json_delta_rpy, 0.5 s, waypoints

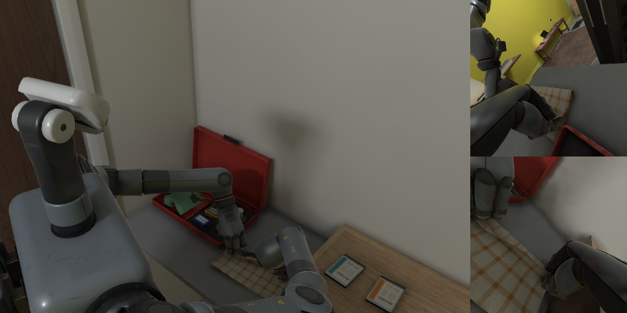R 559 126 830, 5 -8 -100, 88 48 1, 1, tips 17 39 123, 24 56 125, 6 57 125, -13 55 121. L 479 310 828, 10 -1 -100, 18 98 1, 1, tips 16 -40 124, 24 -58 125, 6 -58 125, -14 -59 122. Base. Camera 5 -553 1855, 41 71 -57, 87 -50 0

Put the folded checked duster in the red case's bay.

{"right": {"position": {"x": -26.1, "y": -15.7, "z": 82.9}, "rotation": {"roll": 2.4, "pitch": 1.6, "yaw": 2.4}, "grip": 0.22, "thumb": {"thumb_x": 0.0, "thumb_y": -10.9, "thumb_z": 0.3}, "index": {"index_x": 0.5, "index_y": 9.1, "index_z": -1.3}, "middle": {"middle_x": 0.0, "middle_y": 9.3, "middle_z": -0.3}, "ring": {"ring_x": -1.0, "ring_y": 9.0, "ring_z": 0.0}}, "left": {"position": {"x": 2.6, "y": -13.4, "z": 50.8}, "rotation": {"roll": -0.2, "pitch": 1.3, "yaw": 7.5}, "grip": 0.22, "thumb": {"thumb_x": 0.9, "thumb_y": 11.9, "thumb_z": -0.5}, "index": {"index_x": 0.8, "index_y": -6.9, "index_z": -1.1}, "middle": {"middle_x": 0.0, "middle_y": -7.3, "middle_z": -0.5}, "ring": {"ring_x": -1.0, "ring_y": -6.0, "ring_z": -1.0}}, "base": {"forward": 0.1, "left": -0.1, "turn_left": 0.0}}
